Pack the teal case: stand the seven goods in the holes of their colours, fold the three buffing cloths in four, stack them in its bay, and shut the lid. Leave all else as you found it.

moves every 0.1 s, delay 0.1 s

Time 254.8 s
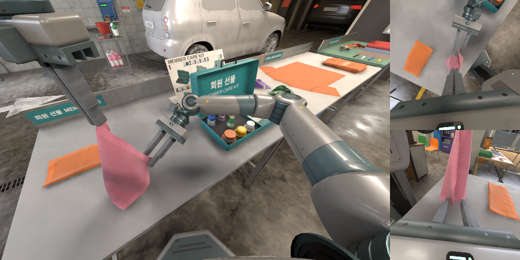C544 R458602312440547435426500568032e582568346 L450546303500600500596500472002e370503288 E493545

R500499499500500500495
R501500499500500500495
R501500499500500500495
R501500499500500500495
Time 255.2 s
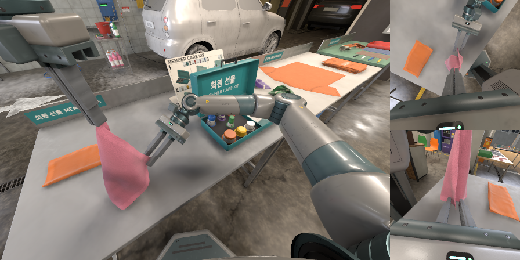C544 R458602312440547435426500568022e582568346 L450546303500600500596500472002e370503288 E493545

R501499499500500500495
R501499499500500500495
R501499499500500500495
R501499499500500500495
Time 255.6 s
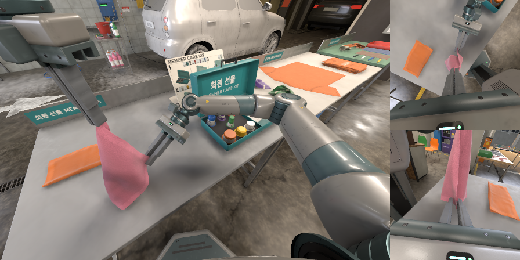C544 R458602312440547435426500568012e582568346 L450546303500600500596500472002e370503288 E493545

R501499499500500500496
hold
R500499499501500500497
hold
